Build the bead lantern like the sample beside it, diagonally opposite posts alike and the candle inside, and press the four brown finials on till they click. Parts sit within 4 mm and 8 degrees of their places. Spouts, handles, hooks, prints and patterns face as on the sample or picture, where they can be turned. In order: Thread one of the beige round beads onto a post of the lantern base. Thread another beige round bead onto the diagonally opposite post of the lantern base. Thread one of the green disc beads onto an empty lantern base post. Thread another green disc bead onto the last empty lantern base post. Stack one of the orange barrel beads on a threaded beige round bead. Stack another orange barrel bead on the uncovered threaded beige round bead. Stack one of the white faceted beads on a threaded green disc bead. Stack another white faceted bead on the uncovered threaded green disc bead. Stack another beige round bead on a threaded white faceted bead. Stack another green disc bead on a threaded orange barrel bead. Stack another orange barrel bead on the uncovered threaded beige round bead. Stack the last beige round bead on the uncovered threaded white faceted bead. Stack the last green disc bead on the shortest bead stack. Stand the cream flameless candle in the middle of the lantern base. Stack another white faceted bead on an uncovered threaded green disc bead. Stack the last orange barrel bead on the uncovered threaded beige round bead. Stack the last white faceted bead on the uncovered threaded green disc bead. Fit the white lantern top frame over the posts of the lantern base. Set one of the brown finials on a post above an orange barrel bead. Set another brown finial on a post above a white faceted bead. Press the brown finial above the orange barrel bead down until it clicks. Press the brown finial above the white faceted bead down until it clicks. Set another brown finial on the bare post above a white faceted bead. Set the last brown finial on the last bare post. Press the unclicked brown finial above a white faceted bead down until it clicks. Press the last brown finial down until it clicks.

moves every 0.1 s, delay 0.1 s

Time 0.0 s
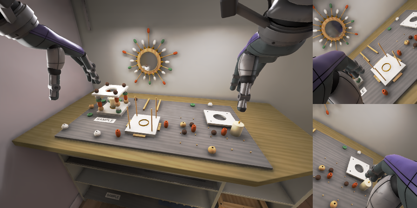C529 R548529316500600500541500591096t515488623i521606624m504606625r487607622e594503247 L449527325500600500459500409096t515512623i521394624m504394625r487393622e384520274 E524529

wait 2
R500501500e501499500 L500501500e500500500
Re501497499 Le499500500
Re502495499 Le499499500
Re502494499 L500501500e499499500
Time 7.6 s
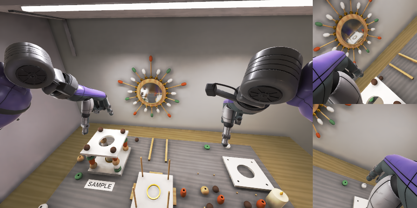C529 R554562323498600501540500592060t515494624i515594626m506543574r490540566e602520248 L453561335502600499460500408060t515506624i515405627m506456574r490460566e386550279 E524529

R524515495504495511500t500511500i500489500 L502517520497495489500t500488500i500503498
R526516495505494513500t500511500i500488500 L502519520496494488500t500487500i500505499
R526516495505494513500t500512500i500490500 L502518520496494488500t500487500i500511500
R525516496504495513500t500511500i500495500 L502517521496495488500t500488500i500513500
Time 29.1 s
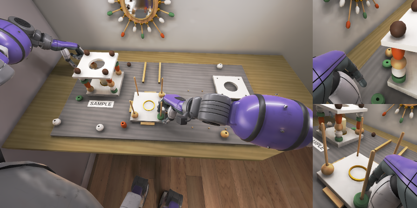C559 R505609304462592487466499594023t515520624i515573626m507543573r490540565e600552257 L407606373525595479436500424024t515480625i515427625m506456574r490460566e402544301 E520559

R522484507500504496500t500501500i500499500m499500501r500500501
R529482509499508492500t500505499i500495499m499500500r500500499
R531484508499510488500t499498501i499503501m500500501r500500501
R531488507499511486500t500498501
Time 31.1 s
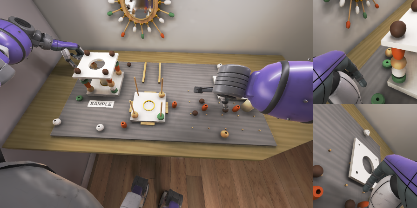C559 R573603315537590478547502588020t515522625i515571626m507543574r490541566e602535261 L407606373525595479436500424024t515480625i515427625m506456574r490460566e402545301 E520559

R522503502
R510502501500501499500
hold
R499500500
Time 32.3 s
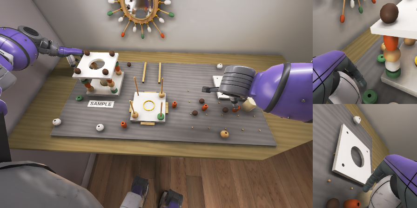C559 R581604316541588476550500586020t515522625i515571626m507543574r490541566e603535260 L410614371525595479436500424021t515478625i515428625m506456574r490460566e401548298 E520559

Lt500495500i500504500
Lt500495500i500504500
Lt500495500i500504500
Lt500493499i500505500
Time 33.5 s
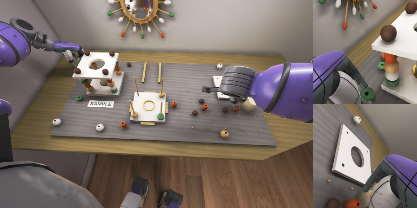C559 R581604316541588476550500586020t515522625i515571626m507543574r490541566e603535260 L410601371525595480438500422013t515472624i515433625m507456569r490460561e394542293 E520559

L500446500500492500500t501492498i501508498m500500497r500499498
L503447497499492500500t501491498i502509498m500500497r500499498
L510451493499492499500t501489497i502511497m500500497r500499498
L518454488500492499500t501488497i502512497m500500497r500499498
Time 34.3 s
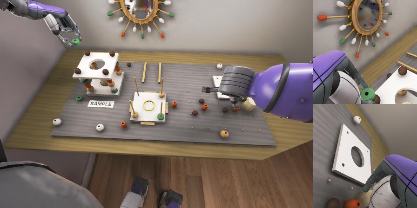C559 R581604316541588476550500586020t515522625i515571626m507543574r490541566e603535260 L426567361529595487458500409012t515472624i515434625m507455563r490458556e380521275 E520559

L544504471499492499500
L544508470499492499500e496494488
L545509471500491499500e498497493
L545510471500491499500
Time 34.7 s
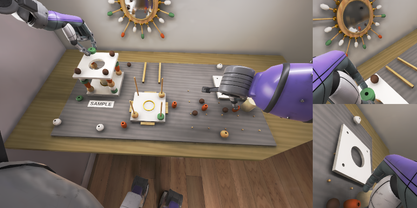C559 R581604316541588476550500586020t515522625i515571626m507543574r490541566e603535260 L444570349531595490470500405012t515472624i515434625m507455563r490457556e378517269 E520559

L545512471499492499500
L545512473499493499500
L544511475500494500500
L540510479500495500500
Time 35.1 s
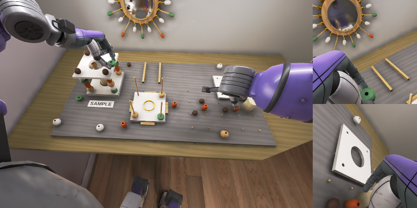C559 R581604316541588476550500586020t515522625i515571626m507543574r490541566e603535260 L463575337532595493479500402012t515472624i515434625m507455563r490457556e380521274 E520559

L532508485
L520506493
L509503497500499500500t500489497i502512497
Lt499493498i501508498
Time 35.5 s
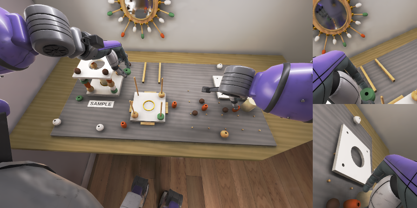C559 R581604316541588476550500587020t515522625i515571626m507543574r490541566e603535260 L473577332532594494482500402013t515472624i515434625m507455563r490457556e383528281 E520559

Lt499495499i501506499m500500501
Lr500500501
R502504499 L503501500t500494499m500500502
R504511498 L510502498501500500500
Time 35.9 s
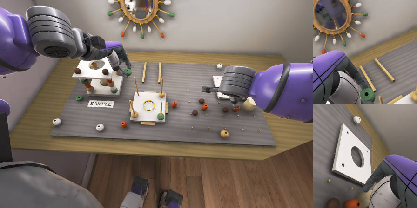C559 R581605316541588476550500587020t515522625i515571626m507543574r490541566e604535260 L474577332532594494483500402014t514473624i515434625m507455564r490457557e384528282 E520559

R506516497 L514504497503500500500
R507517497 L512505497503500500500
R506516496t500506500i500493500 L508505497502500500500
R504511497 L504505498
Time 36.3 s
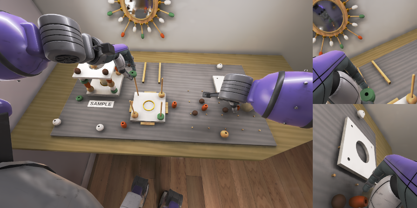C559 R583611314541588476550500587019t515523625i515570626m507543574r490541566e604539258 L478579331532595497483503402014t514473624i515434625m507455564r490457557e386532285 E520559

R502505499t500506500i500492500 L501505500
R501502500t500505500i501492500 L500506501
Rt500505500i501492500 L500509500
Rt500501500i500496499 L500512500
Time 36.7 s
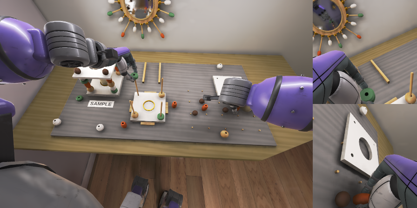C559 R584613314541588476550500586009t515529625i515562627m507543574r490541566e604539258 L479582331532595498483504402014t514473624i515434625m507455564r490457557e386534285 E520559

Rt501506498i501492497m500500499r500500499 L500519500
Rt501512496i502488495m500500497r500500497 L500530500
Rt502517495i503486495 L500538500
Rm500500497r500500497 L500542499
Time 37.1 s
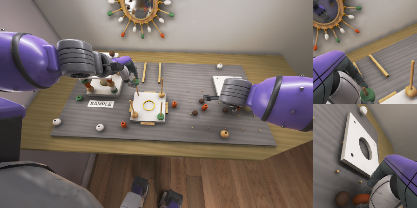C559 R584613314541588476550500587008t515529624i516560625m507543572r490541564e604539258 L479594331532595497483503402014t514473624i515434625m507455564r490457557e387538285 E520559

R500499500i502486495m500500497r500500497 L500540499
R500496500m500500497 L500532500e505512502
R497490502m500500497r500500497 L500524500t501497499i501504499
R489481505500499500500 L500515500t500499500i500501500
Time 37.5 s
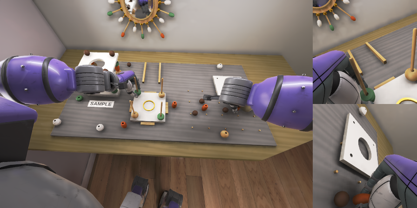C559 R584611314541588476550500586007t515530624i516560625m507544569r490541561e604538258 L479608331532595498483504402014t514473624i515433626m507455564r490457557e389544286 E520559

R478473508500496500500m500500497r500501497 L500508499t500501500i500499500
R466469510500493500500 L500503500t500502500i500498500
R458470510500490500500 L499500500t500503500i500498500
R452472510500489500500m500500497r500501498 L498498501t500503500i500497500
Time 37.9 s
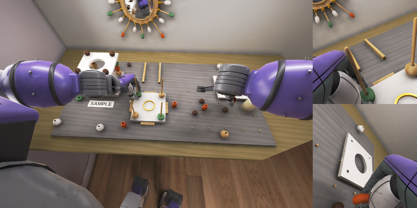C559 R571599318543588480542500591007t515530624i516560625m507544566r490542558e600533264 L479610331532595498483503402016t515474624i515431626m507455565r490457557e389545286 E520559

R450475511500488500500e476483526 L497491501t499505500
R449477510500488500500e471478527 L496481501500501499500t500503500m500501502r500501502
R450480509499488500500m500501499r500501499e470482524 L494471501499503498500m500501505r500501505
R449481509500489501500 L491461502498504496500t501500500m500501507r500501505
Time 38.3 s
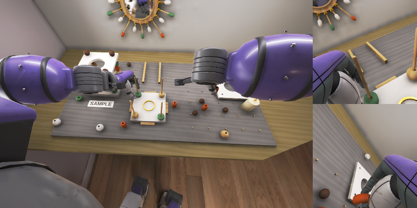C559 R549589323546588488525500597008t515530624i516560625m507544563r490543556e588526275 L477603331533594497481503402021t514478624i515429626m507456567r490458559e387539285 E520559

R448482509500489501500 L490455501497505494500m500500506r500501505
R448482509500488500500 L488455498497506493500m500500502r500501504
R448483508500488500500 L487464491497505494500m500500502r500501503
R449483508500489500500 L486478482498504494500m500500502r500501502
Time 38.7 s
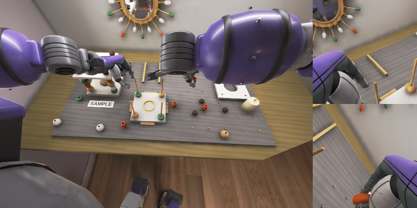C559 R527581327547588496508500600008t515530624i516560625m507545563r490543556e574522284 L472585330541591490474501403021t515478624i515429626m507456572r490459565e381524277 E520559

R454484508500492500500 L485494473498505495500
R462487507 L485509466497505494500r500500501
R477492504500498501500 L487522464497505494500
R490497502 L488530463
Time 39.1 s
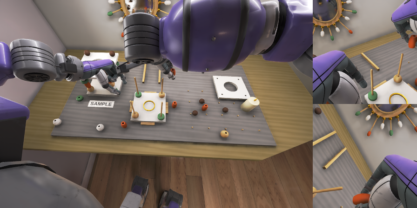C559 R511576330547588499500501600008t515530624i516560625m507545563r490543556e561519288 L467587317547587484467501405021t515478624i515429626m507456574r490460566e378513267 E520559

R498499501 L490534463499502498500
L492535465499501499500
R500500500 L493532469e495519485
L495525476e497517488
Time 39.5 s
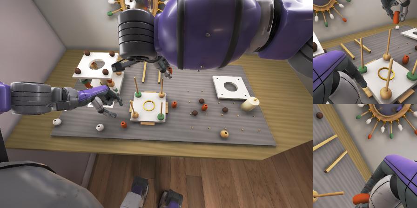C559 R510576330547588500500500600008t515530624i516560625m507545563r490543556e561519288 L463601302549586483466501406021t515478624i515429626m507456574r490460566e376518260 E520559

L496517484e498511491
L498508492
hold
L500501500
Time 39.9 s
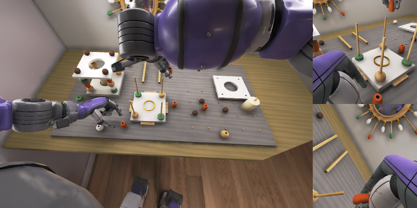C559 R510575330547588500500500600008t515530624i516560625m507545563r490543556e561519288 L462604298549586483466500406021t515478624i515429626m507456574r490460566e375520257 E520559

hold
R497501500e496505501 L502503499
R490502500e491513502 L506509498
R487504501500500499500e487515503 L509514497
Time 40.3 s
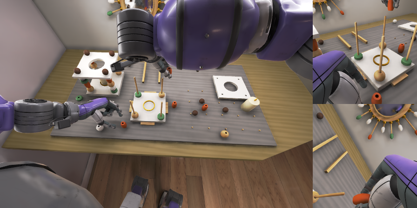C559 R509576330547588500500500600008t515530624i516560625m507545563r490543556e559522288 L463607298548586482466500406021t515478624i515429626m507456574r490460566e375523259 E520559

R488506501e487511503 L509516496
R491505500 L508513497t500495500i500506500e504509517
R496504500 L506509498e504504516
R499505500 L504505498t500495500i500507500
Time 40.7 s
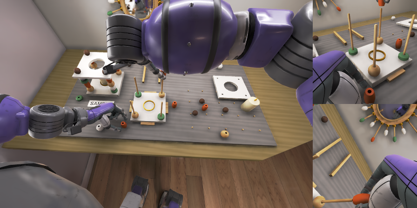C559 R505578330547588500500500600008t515530624i516560625m507545563r490543556e555525289 L466612296548586482466500406015t515475624i515433626m507456574r490460566e377527265 E520559

R500507500 Lt500496500i500507500
R500509500 Lt500496500i501507500
R500513500e499511500 Lt500496500i501507500
R501512500500500503500e506515498 Lt500498500i501504499
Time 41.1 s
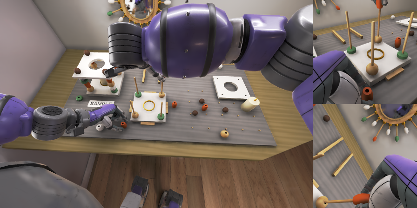C559 R505582330547588500500500600008t515530624i516560625m507545563r490543556e555527289 L467612296548586482466500406010t515472625i516438626m507456574r490460566e377527266 E520559

R502507500500500510500e517513496 Lt500492498i501509497m500500499r500500498
R503502500500500516500e527510493 L500499500t501486496i502513495m500500497r500500497
R504501500500500519500 L500497500t501484495i502514495
R503500500500500519500t503516495i502487496 L500492501500502500500t502483495i503515495m500500497r500500497
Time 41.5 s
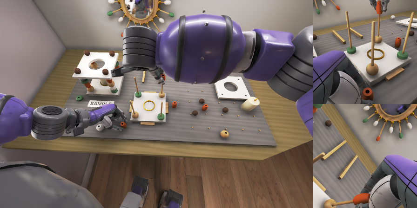C559 R505584330529596500500500600008t515530624i516560625m507545563r490543556e565533286 L467612296548586482466500406008t515471624i516440626m507456571r490460564e377527266 E520559

R503501500500500518500 L501485504500505500500i502515495m500500497r500500497
R503501500500500518500 L502477507500508500500t502485496m500500497
R503501500500500518500 L503473509500510500500m500500497r500500497
R503502500500500517500 L504473509500510500500
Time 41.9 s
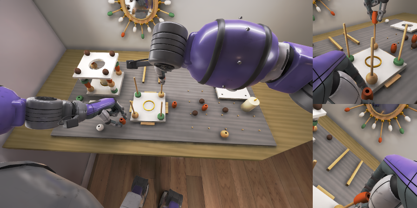C559 R505585330503600500500500600007t516531624i515561626m507545563r490543556e576538281 L467604298546586477456500410008t515471624i515440626m507456568r490460560e377521264 E520559

R503502500500500517500 L505473511500509500500m500500497r500499497
R503502500499500516500i502485495 L505475511500509500500
R503502500499500515500 L505477511500508499500
R502502500500500513500 L506480510500507499500t502484495m500500497r500499498e509477514
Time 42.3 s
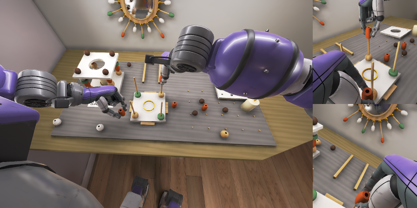C559 R506585330479598499500501600007t516531624i515561626m507545563r490543556e585543274 L469593302543586471445500417008t515471624i515440626m507456565r490459558e379511269 E520559

R502503500500501512500 L505482510500507500500e508483511
R501507500500501508500 L506481511500508500500
R500513500 L507479512500510499500
R500523500 L507479511500511499500
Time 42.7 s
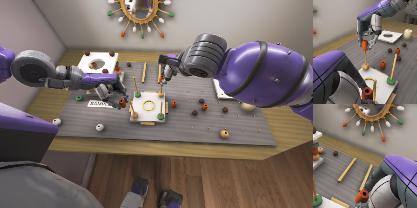C559 R506588330468595499500501600007t517531624i515561626m507545563r490543556e588548270 L471585307539586466435499424008t516470624i515440626m507456563r490458556e380508272 E520559

R500530500t500514496 L507482509500511499500
R500530500 L506485507500510500500
R500524500t500511497i502488497 L504487506500509500500
R500516500t500504499i500496499 L502489504
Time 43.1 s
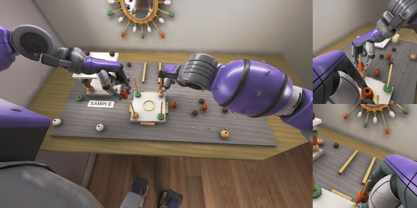C559 R506600330468595499500501600007t516530624i515561626m507545563r490543556e588554268 L474578310533586461424500435008t516470624i515440626m507456563r490458556e380515273 E520559

R500510500t501500500i500501500 L501492502
Rt501499500i500501500 L501496501500500500500
Rt501498500i500502500
R501497500t500497500i500502500
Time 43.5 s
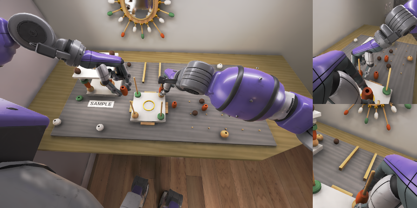C559 R506602330468595499500501600010t517529624i515563626m507545563r490543556e587555268 L474575310533586460423500436008t516470624i515440626m507456563r490458556e380515274 E520559

R503494500t500499500i500501500
R511489500t500494500i500507499m500500502r500499503
R520485501t499492500i500509499m500497504r500499505
R532483505500503500500t499494500m500499507r500499505
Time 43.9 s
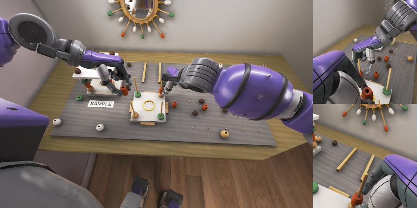C559 R510598330468595500501501600018t516523624i515569625m507544565r490542558e591552266 L474576310533586460423500436008t516470624i515440626m507456563r490458556e380515274 E520559

R542482510500506501500t499497500m499500506r500499505
R546487515500508502500t499499500m499501506r500499505
R547493520501509502500m499500504r500499504
R547498523501509501500m500500502r500499503
